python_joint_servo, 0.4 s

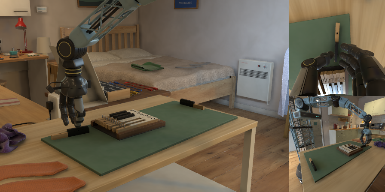R joints -26 83 -27 48 31 52 33, 927 230 71, 5 -3 -100, 87 -50 6, 16, tips 0 -21 176, 30 19 179, 0 18 178, -30 19 178. Torso joints 724. Camera 144 1132 473, 46 -85 -26, -88 -47 0
arm.servo_j([-0.454, 1.450, -0.465, 0.839, 0.535, 0.907, 0.580])
arm.gripper.move(0.016)
arm.move_thumb(0.000, -0.021, 0.176)
arm.move_index(0.030, 0.019, 0.179)
arm.move_middle(0.000, 0.018, 0.178)
arm.move_ring(-0.030, 0.019, 0.178)
torso.move(0.724)

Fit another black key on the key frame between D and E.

arm.servo_j([-0.454, 1.459, -0.464, 0.835, 0.538, 0.902, 0.590])
